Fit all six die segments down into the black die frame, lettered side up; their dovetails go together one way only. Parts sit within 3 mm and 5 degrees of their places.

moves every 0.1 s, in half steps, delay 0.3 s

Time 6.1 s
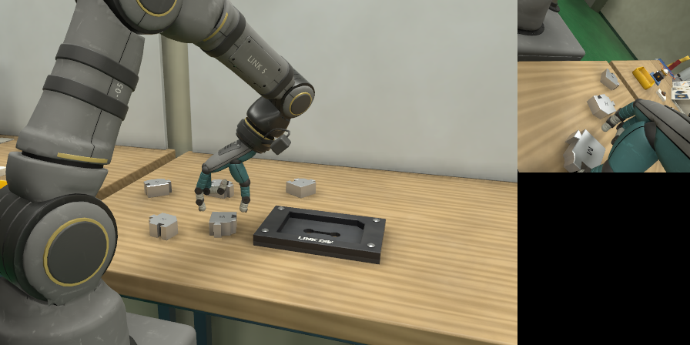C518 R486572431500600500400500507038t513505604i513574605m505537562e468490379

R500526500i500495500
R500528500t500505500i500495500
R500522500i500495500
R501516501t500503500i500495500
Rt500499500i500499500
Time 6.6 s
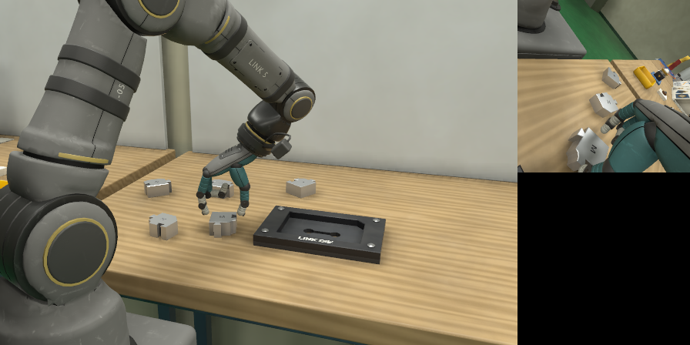C518 R486574431500600500400500507030t513511604i513569605m505537562e469491379

Rt500505500i500494500m500500499
Rt501511499i501489499m500500497
Rt501514498i501485498
Rm500500497
Rt501515498i502484497m500500497
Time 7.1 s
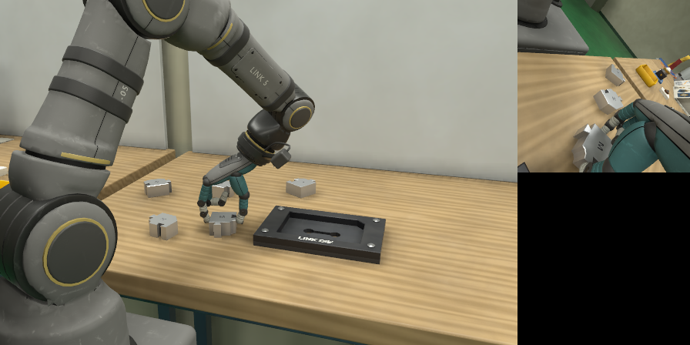C518 R486577431500600500400500507027t513512604i513566606m505537562e469492380

hold
Rm500500497
R501492499t501515497i501484497
R501478499
R507464498499516499500m500500498
R514452496499548499500
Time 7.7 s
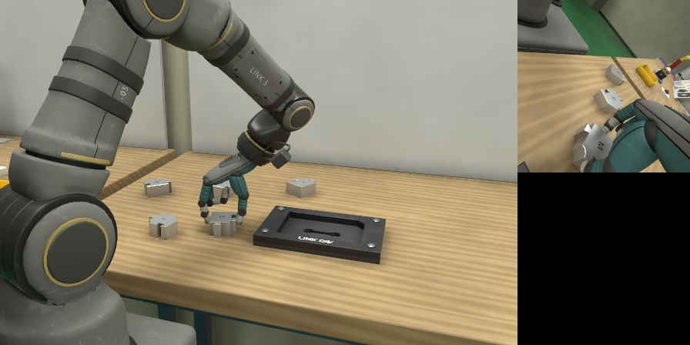C518 R486577431500600500400500507024t513514605i513565606m505537556e469492380

R525454493497578500500
R539458489499596501500m500501498
R549468487499602501500
R553474485500604500500
R554480487499604499500
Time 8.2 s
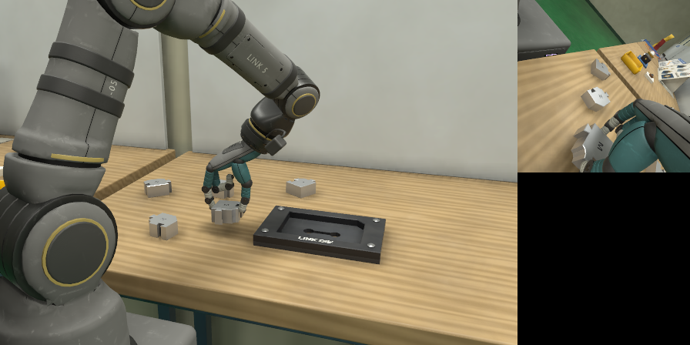C518 R489570430500600499405501532024t513514605i513565606m505537554e467489376

R556484485499604499500
R556488485497604500500
R557490484499604499500
R557492484499604499500
R557492484497604497500
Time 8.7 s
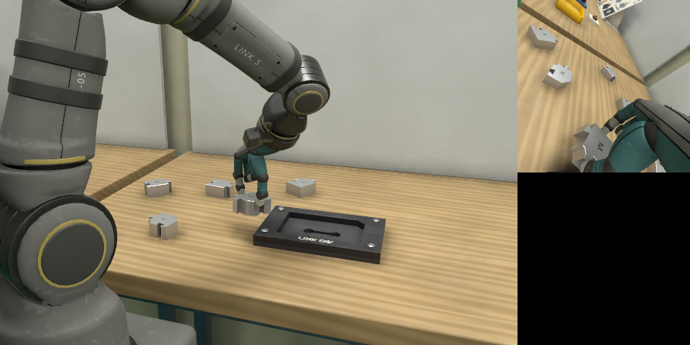C518 R499566428500600498450502587025t513514605i513565606m505538552e460485366

R557494484497604497500
R557494487497604497500
R557496487498604496500
R557498487498604496500
R557498487497602495500
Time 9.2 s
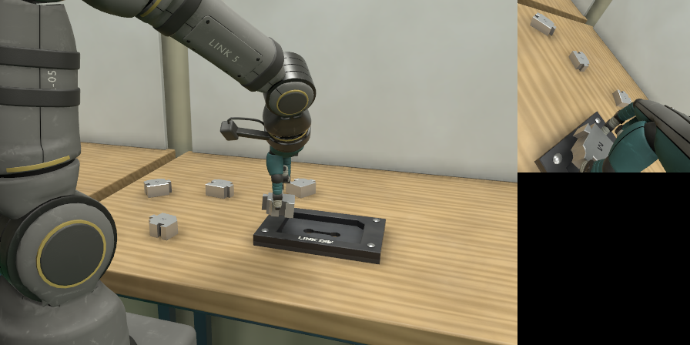C518 R510565424498600496519504598025t513514605i513565606m505538552e453483358

R556500488497600495500
R555500490497598495500
R556500491497600495500
R559502488495602493500
R560504486495604493500
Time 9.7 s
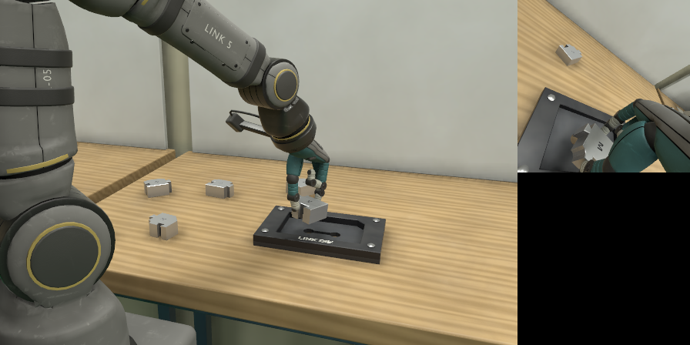C518 R521566421497600496579505562025t513514605i513565606m505538552e451483357

R557508487494602492500
R550512488495594493500
R542516489495580493500
R528518493497558495500e549520535
R515516495496536496500
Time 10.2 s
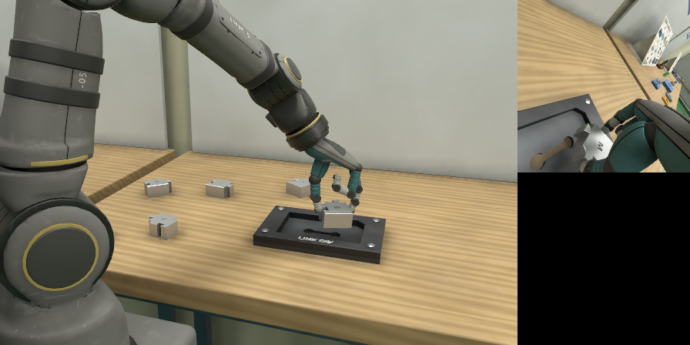C518 R532567419496600496600504497025t513514605i513565606m505538552e459485365

R506510500
R503502500499506499500
hold
R500498500
hold
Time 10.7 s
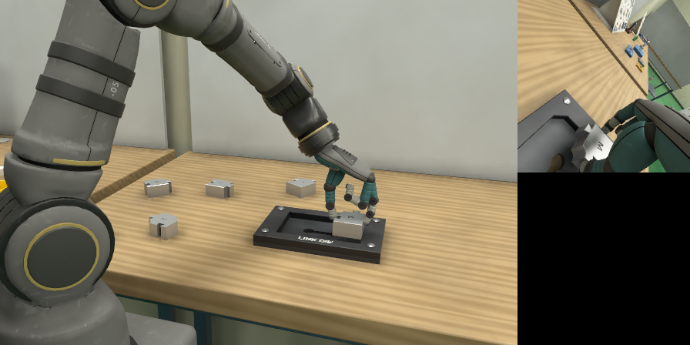C518 R537570417498600495593500464025t513514605i513565606m505538552e468488372

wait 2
R499498501
R496500502497498500500
R496502502
R496506502
R499508501
R500510500
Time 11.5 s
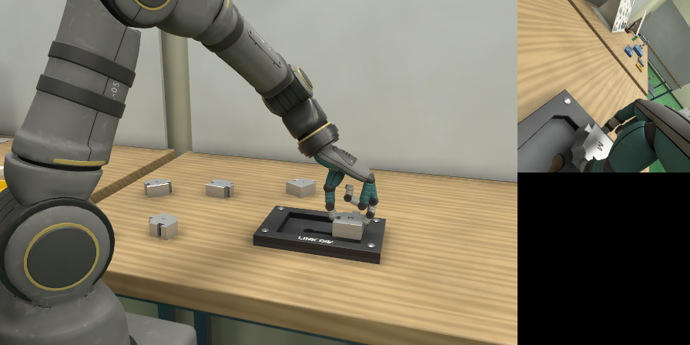C518 R536571418498600494594500465025t513514605i513565606m505538552e468488372

R501508499t500515497
R503508497
R503508497
R503510497
R501508499
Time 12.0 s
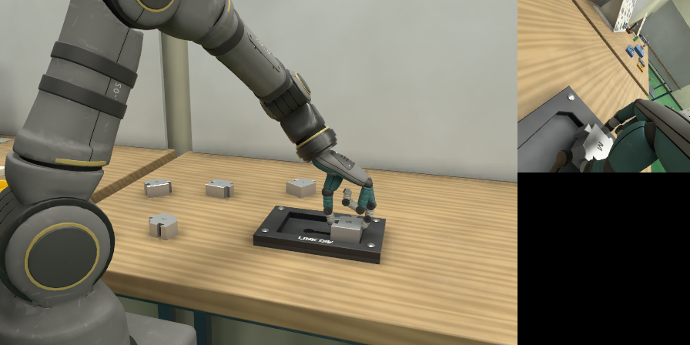C518 R536573418498600493594500465025t513514605i513565606m505538552e469489373

hold
hold
hold
Rt500513498i501487498
Rt500505499i501494499
